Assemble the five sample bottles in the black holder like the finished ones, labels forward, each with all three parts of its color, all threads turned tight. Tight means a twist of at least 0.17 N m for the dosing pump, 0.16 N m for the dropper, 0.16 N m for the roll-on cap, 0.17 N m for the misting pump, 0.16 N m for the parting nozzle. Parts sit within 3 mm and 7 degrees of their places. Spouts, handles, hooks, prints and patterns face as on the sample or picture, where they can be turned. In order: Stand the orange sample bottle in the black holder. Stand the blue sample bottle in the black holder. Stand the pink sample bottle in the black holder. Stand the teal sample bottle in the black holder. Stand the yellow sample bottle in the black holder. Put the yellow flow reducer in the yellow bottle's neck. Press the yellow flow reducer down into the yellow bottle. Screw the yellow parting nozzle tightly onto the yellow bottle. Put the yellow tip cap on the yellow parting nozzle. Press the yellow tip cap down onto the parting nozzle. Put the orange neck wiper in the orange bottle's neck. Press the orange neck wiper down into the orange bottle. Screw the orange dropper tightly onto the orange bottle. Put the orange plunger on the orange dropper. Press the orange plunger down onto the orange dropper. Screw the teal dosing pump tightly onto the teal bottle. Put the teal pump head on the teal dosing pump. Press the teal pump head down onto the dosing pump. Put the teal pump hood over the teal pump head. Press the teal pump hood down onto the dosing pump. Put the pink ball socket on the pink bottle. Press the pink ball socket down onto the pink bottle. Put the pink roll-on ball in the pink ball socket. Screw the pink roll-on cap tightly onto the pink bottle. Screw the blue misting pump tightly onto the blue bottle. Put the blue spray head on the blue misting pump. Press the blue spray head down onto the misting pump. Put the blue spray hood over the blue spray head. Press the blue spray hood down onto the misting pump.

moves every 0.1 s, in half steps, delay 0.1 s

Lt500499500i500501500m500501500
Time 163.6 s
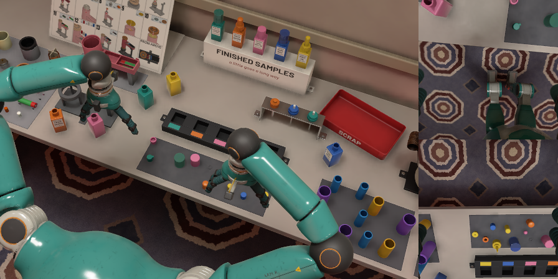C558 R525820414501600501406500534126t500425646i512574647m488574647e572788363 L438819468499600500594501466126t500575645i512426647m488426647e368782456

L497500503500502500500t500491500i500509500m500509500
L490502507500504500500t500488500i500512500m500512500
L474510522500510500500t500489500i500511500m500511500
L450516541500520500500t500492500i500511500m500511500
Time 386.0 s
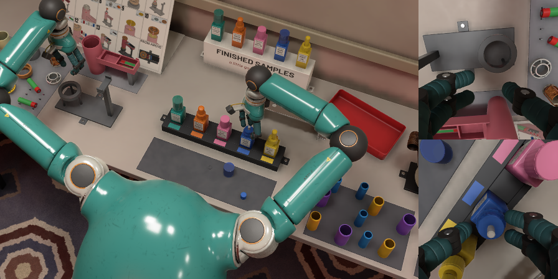C558 R539855489499600499440500580033t500474645i512525647m488525647e594798439 L398837533499600500413500550028t500523646i512478647m488478646e362804473

R501500501503384500500e503516506
R500500500500384500500
R499500501500384500500e500510506
R500502503501384501500
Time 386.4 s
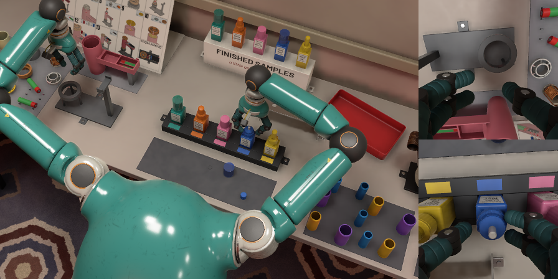C558 R539855490500600499400501506033t500474645i512525647m488525647e594802440 L398837533500600500413500550028t500523646i512478647m488478646e362804472

R500500503501384501500
R499500501501382501500e502514504
R499498501501382501500
R499498501501384501500e502514504
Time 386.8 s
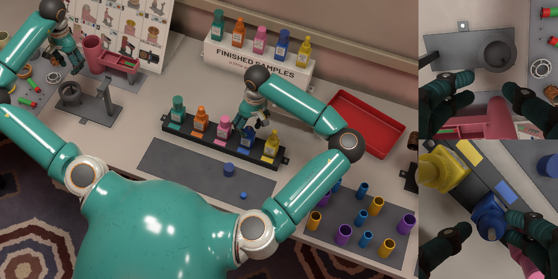C558 R539855490501600500423500436033t500474645i512525647m488525647e594805441 L398837533499600500413500550028t500523646i512478647m488478646e362804473

R499500501501384501500
R499500501501384501500e499508504
R497502500501384501500
R497498500500386503500
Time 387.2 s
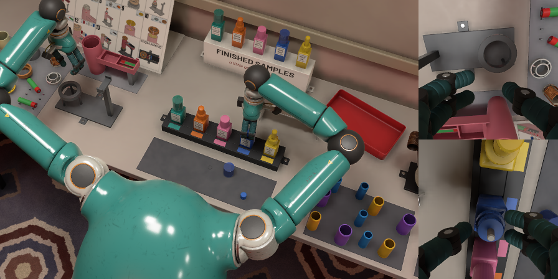C558 R539855490500600500510500400033t500474645i512525647m488525647e594808442 L398837533499600500413500550028t500523646i512478647m488478646e362804473

R499500499499394501500t500505500i500495500m500494500e503514503
R500500500500424500500
R500500500501454501500t500505500i500495500m500494500
R500502500500480500500t500505500i500494500m500494500
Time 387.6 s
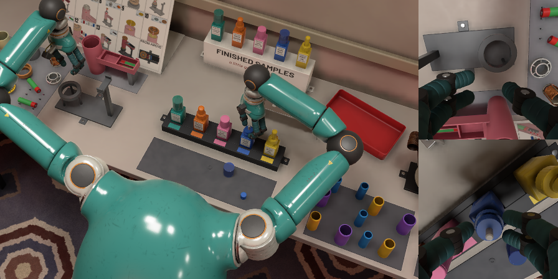C558 R538855490500600500563500423024t500479645i512520647m488520647e595810443 L398837533500600500413500550028t500523646i512478647m488478646e362804472

Rt500502500i500495500m500497500
R500500500500500500500t500499500i500494500m500499499
Rt500502499i500499499m500496498
Rt500515494i500491496m500487495
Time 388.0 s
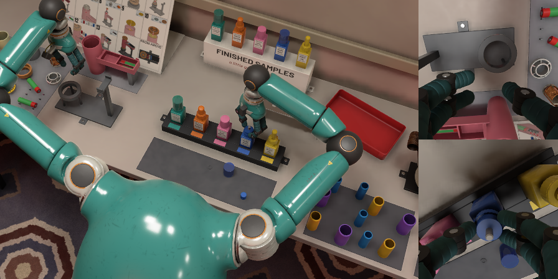C558 R538855490500600500565500424022t500478646i512516647m488519647e595810443 L398837533500600500413500550028t500523646i512478647m488478646e362804472

R500500500500502500500t500524490i500486494m500482494
R500500500500514500500t500520492i500487495m500485495
R500500500500532500500t500517494i500489496m500486496
R500500500500562500500t500514494m500486495e503490494
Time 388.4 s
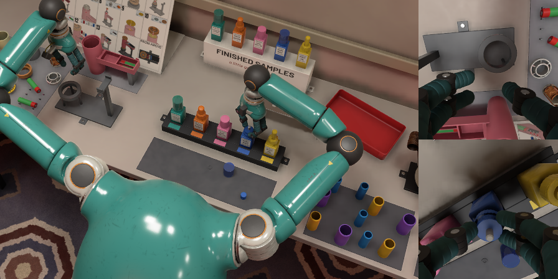C558 R539855490500600500556500417019t500482645i512516646m488518647e595810443 L398837533500600500413500550028t500523646i512478647m488478646e362804472

R501500499499590499500t500513495i500490496m500487495
R501500499499606499500
R503500500499612499500t500512496i500491497m500488496e500486494
R501500499499612499500
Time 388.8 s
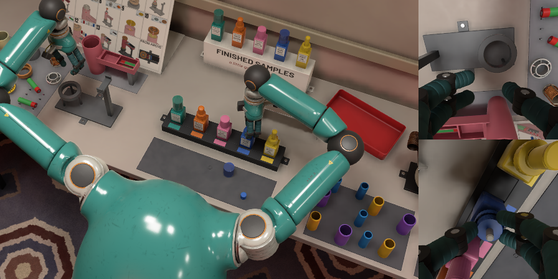C558 R539855490500600500496500400019t500481645i512516646m488518647e595807442 L398837533499600500413500550028t500523646i512478647m488478646e362804472

R501500499500612497500e498480493
R501500499500612497500t500512496i500492497m500489496
R500500497499612499500
R499502499500612500500e500486494
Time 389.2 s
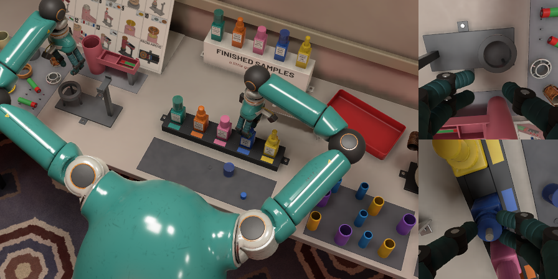C558 R539855490500600500417500444019t500481645i512516646m488518647e594804441 L398837533500600500413500549028t500523646i512478647m488478646e362804473

R499502499500614500500
R500500497499612499500
R500500497499612499500e496482496
R499502499499612499500
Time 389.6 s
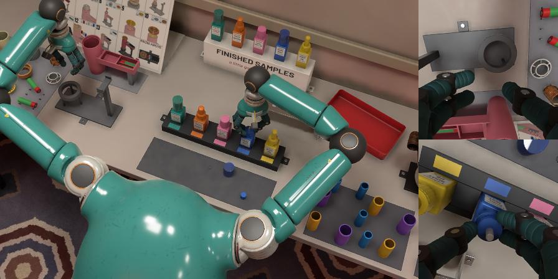C558 R539855489500600500401500514019t500481645i512516646m488518647e594801440 L398837533500600500413500550028t500523646i512478647m488478646e362804472

R499502499499612499500
R500502500499612499500e496484496
R500502500499612499500t500513495i500491497m500488496
R500502500499612499500t500515494i500490496m500486495
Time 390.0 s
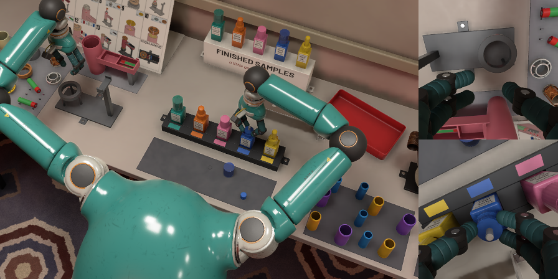C558 R538856489500600500444500583019t500481645i512516646m488518647e593797439 L398837533499600500413500550028t500523646i512478647m488478646e362804472

R499502501499614499500t500516494i500488496m500485495e494484497
R499502501499614499500
R499502501499612499500t500516493
R500502500499612499500t500511496i500492497m500489497e493482496
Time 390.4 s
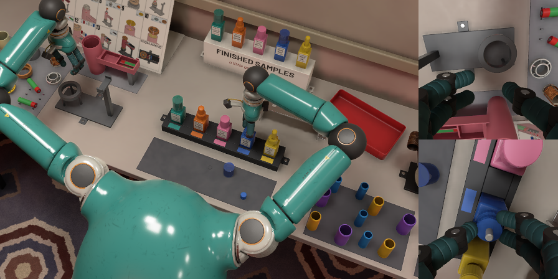C558 R538856490500600500534500594019t500481645i512516646m488518647e592794438 L398837533500600500413500550028t500523646i512478647m488478646e362804472

R500502500499612499500t500513495i500491497m500488496
R499502501499612499500t500511496i500492497m500489497
R500502503499612499500t500513495i500491497m500488496e490480496
R501502501500612500500t500514494i500489496m500486495
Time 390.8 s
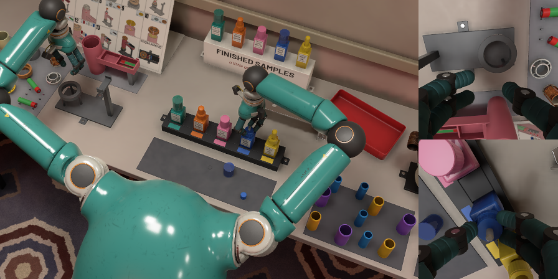C558 R538856490500600500592500538019t500481645i512516646m488518647e590790438 L398837533499600500413500550028t500523646i512478647m488478646e362804473

R501502501500612500500t500516494i500488496m500485495
R501502501499610499500t500514495i500490497m500487496e491480495
R501502501499604499500t500508497i500494498m500492497
R500502500500578500500t500503499i500498499m500497499
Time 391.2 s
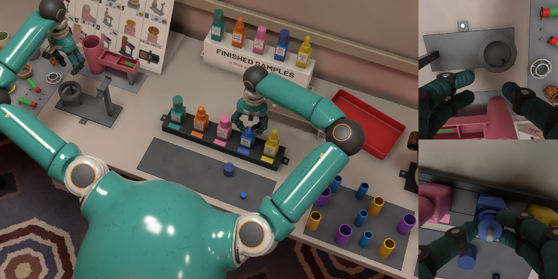C558 R538856490500600500591500460019t500481645i512516646m488518647e588786436 L398837533500600500413500550028t500523646i512478647m488478646e362804473

R500502500500548500500t500499500i500501500m500501500e487474493
R500502500500522500500t500498500i500502500m500502500
R500500500t500497500i500504500m500503500
Rt500496500i500505500m500504500
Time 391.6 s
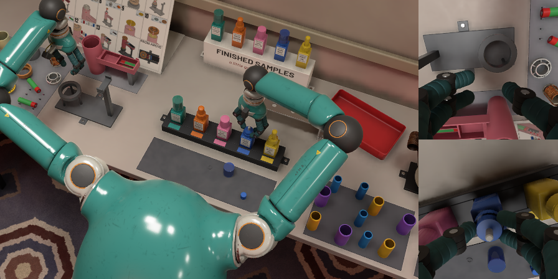C558 R538856490500600500580500440024t500479646i512518646m488520647e587783436 L398837533500600500413500550028t500523646i512478647m488478646e362804472

Rt500495500i500507500m500505500
Rt500497500i500505500
R500500500500498500500
R500500500500490500500
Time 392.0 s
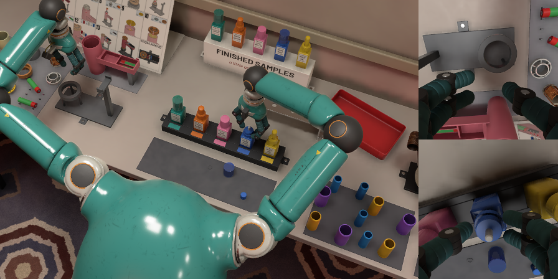C558 R538856490500600500580500441033t500474646i512524646m488525647e587783436 L398837533499600500413500550028t500523646i512478647m488478646e362804472

R500500500500476500500m500500499
R500500500500452500500e501504501
R500500500501426501500
R499498499501414501500
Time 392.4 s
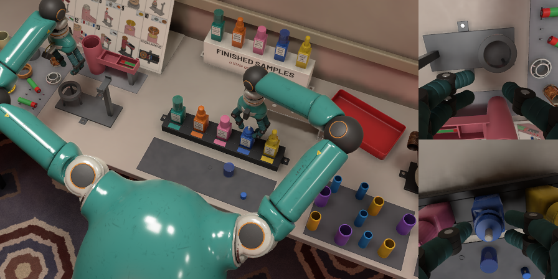C558 R538856490500600500596500472033t500474646i512525646m488525646e587784436 L398837533500600500413500550028t500523646i512478647m488478646e362804472

R500500497500410500500e509514503
R501500499500410500500
R501500499500414500500t500504500i500497500m500497500
R501498499501434501500t500505500i500495500m500496500
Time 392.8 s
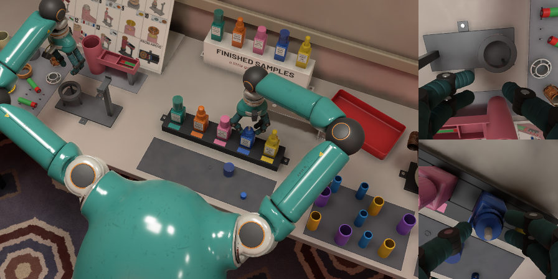C558 R538856490500600500596500529033t500474646i512525646m488525646e589788437 L398837533500600500413500550028t500523646i512478647m488478646e362804472

R500500500500458503500t500505500m500496500
R500500500500482500500t500505500i500495500m500496500
Rt500505500i500495500m500496500
R499500499500500500500t500503500i500495500m500496500
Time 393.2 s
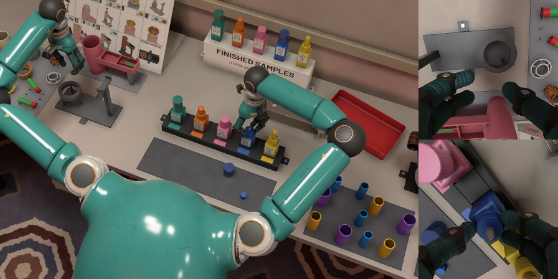C558 R538856490500600500584500554023t500480646i512520647m488520646e590789437 L398837533500600500413500550028t500523646i512478647m488478646e362804472

R500500500t500501500i500499500m500501500
Rt500512495i500492497m500493497
Rt500524489i500484493m500484494
R500500500500510500500t500532482i500476489m500476490e496492499
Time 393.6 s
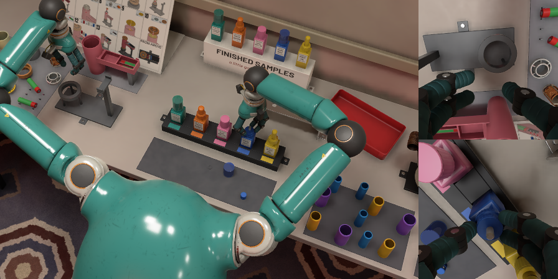C558 R538856490500600500584500554020t500482645i512518647m488519646e590789437 L398837533500600500413500550028t500523646i512478647m488478646e362804472

R500500500500524500500t500529484i500476489e493488499
R500502500499550499500i500475489m500476490
R499502501499572499500
R499502501500564500500
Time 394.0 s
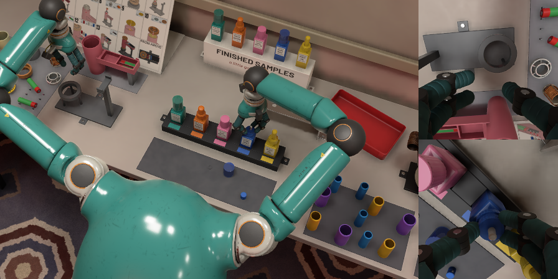C558 R539856490501600500596499529018t500484644i512519647m488519646e589787437 L398837533500600500413500550028t500523646i512478647m488478646e362804472

R500502500499542501500
R500502500499520501500
hold
hold
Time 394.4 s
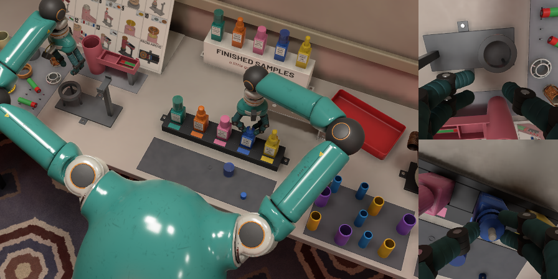C558 R538856490500600500600500503018t500484644i512518647m488519646e589786437 L398837533499600500413500550028t500523646i512478647m488478646e362804472

R500502500500508500500
R500502500500516500500
R500502500499532501500e497490494
R500502500499542501500
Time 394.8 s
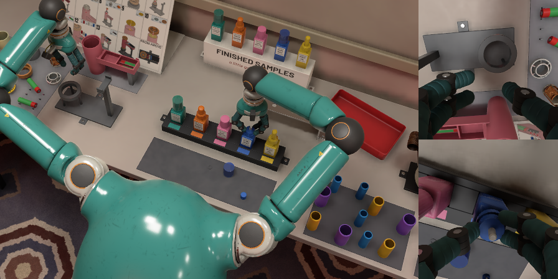C558 R538856490501600500600499494018t500484644i512518647m488519646e588785436 L398837533499600500413500550028t500523646i512478647m488478646e362804472

R500502500500536500500
R500502500501524501500
R500502497500512503500
R500502497499506501500
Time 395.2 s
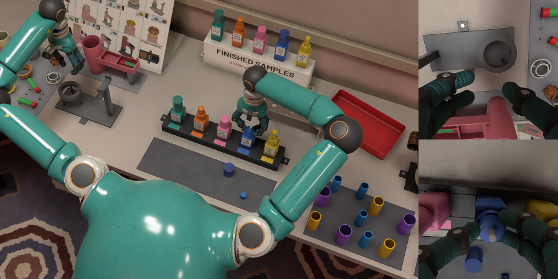C558 R539856490500600501596500472018t500484644i512518647m488520646e588784436 L398837533500600500413500550028t500523646i512478647m488478646e362804472

Rt500527486m500474489
hold
Rt500521490i500481492m500480492 L501498499
R501500499t500507497i500493498m500493498 L508488494500502500500
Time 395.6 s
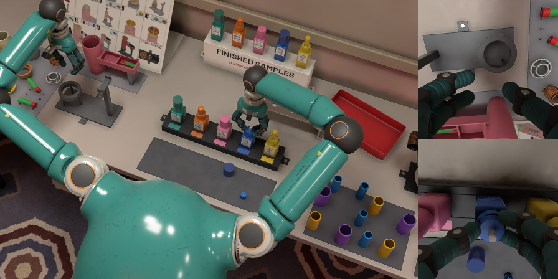C558 R538856490500600500596500472018t500484644i512518647m488520646e587784436 L398837532499600500413500550028t500523646i512478647m488478646e362804472

R501498499t500499500i500501500m500501500 L519476488500508500500t500498499i500501499
Rt500498500i500502500m500502500 L547452470500520500500m500501500
Rt500498500i500504500m500503500 L575436453500534500500t500499500i500501500
Rt500497500i500505500m500504500 L593446440500550500500
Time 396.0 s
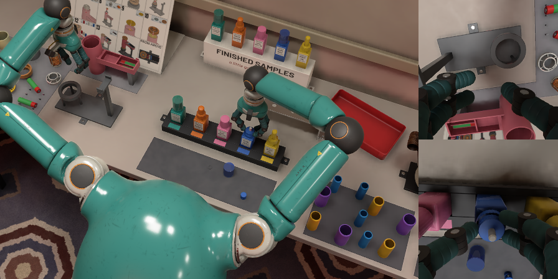C558 R539856490500600500596500471023t500481645i512520647m488522647e588784436 L408828527500600500421499562026t500522645i512479646m488479646e365801475

Rt500493500i500506500m500505500 L602468434499562499500
R499492501i500504500m500502500 L607486431499570499500
R500482500t500496501 L608496429500576500500
R500464500t500498501 L608502429500578500500
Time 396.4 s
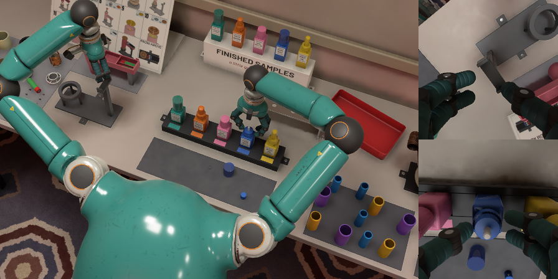C558 R539853490500600500596500471034t500474645i512525647m488526647e587784435 L433823510499600501468499595026t500522646i512479647m488479646e371797480

R504448498500498500500 L607506431499576499500
R521440490500494500500e516500480 L606512429497576500500
R542444479500488500500e537518469 L606518429497576500500e562470537
R571456466500476500500e554526452 L606530429499576499500e569472535
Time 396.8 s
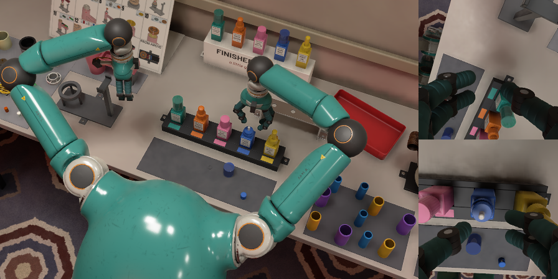C558 R543842488500600500597500475035t500474646i512525647m488526647e591784431 L453826497499600500518500598026t500522646i512479647m488479646e384791488

R594468454500464500500e560524430 L604540431499576499500e579478539
R607482445500456500500e561526418 L604552431499576499500e592488543
R610490445500450500500e556530412 L604558431499574499500e603494543
R610496445500450500500e549534414 L601562431499574499500e613502538
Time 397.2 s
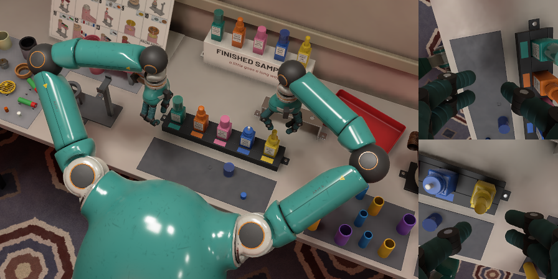C558 R565837476500600500600500506035t500474646i512525647m488526647e604790414 L476836481499600500568500573026t500522646i512479647m488479646e404787496

R607498445500452500500e539534416 L601562431499576499500e623508534
R599500448500460500500 L603562432499576499500e631516525
R585500457499468499500 L602564434500574497500e635524515
R556500473499480499500 L600564435500574497500e633532505
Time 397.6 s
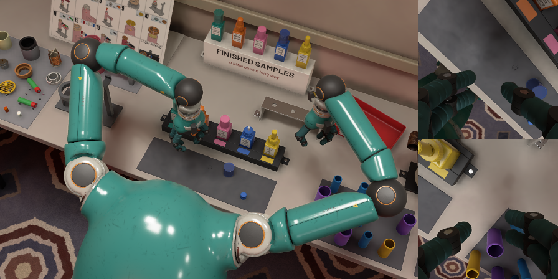C558 R588837464500600500593500537035t500474646i512525647m488526647e611797397 L500852464499600500598501518026t500522646i512479647m488479646e432790502

R529500486 L602564434499574499500e634536492
R511502494500498500500 L600564435499572499500
L599562437500568497500
L592560441500556497500
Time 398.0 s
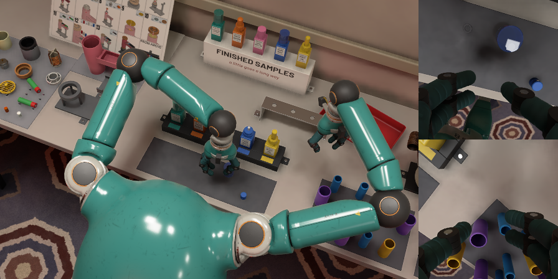C558 R590837463499600500592500539035t500474646i512525647m488525647e612798394 L519864452499600500596501471026t500522646i512479647m488479646e461799497

L581556450501540499500
L556538467501524499500
L529520484500512497500
L510508495
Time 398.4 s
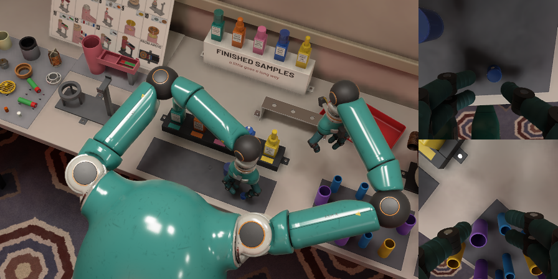C558 R590837463500600500592500539035t500474646i512525647m488525647e612798394 L532872443500600500587500451026t500522646i512479647m488479646e475806491

L503504500500500500500
hold
hold
L499504501
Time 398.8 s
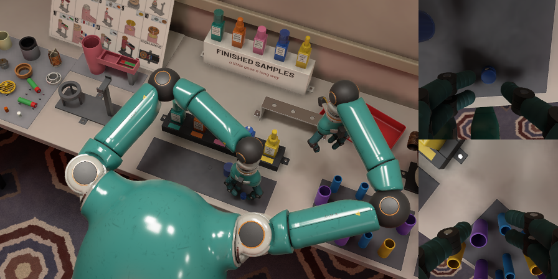C558 R590837463500600500592500539035t500474646i512525647m488525647e612798394 L532873443500600500587500450026t500522646i512479647m488479646e476806491

L500512500
L500520500
L500522500t500495500i500505500m500503501
L500516500t500494500m500504501
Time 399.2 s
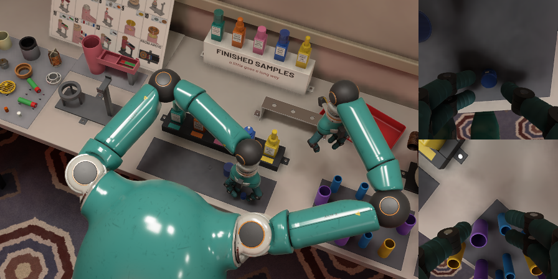C558 R590837463500600500592500539035t500474646i512525647m488525647e612798394 L532876443500600500587500450024t500521646i512480647m488479646e476808491

L500510500t500494500i500506500m500505500
Lt500499500i500501500m500502500
Lt500496499i500503499m500504499
Li500503499
